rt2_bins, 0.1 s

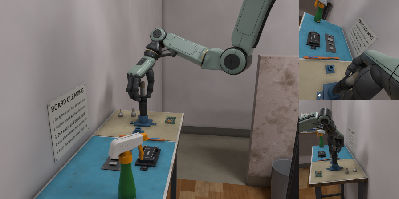R 532 68 128, -2 -1 -100, 38 92 -1, 41, tips 19 26 149, 31 86 150, 8 86 150, -13 48 80. Camera -5 1041 457, 44 -85 -30, -89 -46 -2

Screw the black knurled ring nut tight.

0 128 128 128 128 128 128 163 128 128 128 128 128 128 128 128 128 128 128 128
